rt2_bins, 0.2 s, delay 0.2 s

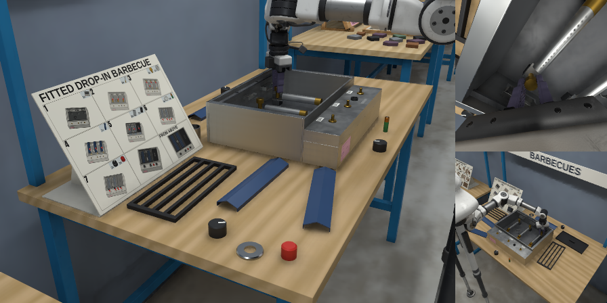R 761 -295 81, 0 0 -100, -77 64 0, 24. Base. Camera 149 1122 543, 46 -79 -42, -87 -49 -2

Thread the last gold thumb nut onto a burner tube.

0 128 128 128 128 128 48 254 128 128 128
